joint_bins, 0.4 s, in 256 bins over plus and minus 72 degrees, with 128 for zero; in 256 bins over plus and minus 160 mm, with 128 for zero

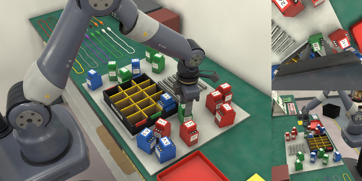R joints 13 45 83 1 52 7, 530 -104 88, 0 1 -100, -35 -94 -1, 43. Torso joints 511. Base. Camera 81 -622 756, 34 68 -65, 86 -50 -7

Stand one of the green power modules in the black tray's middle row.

128 128 128 128 128 128 12 128 128 128 128
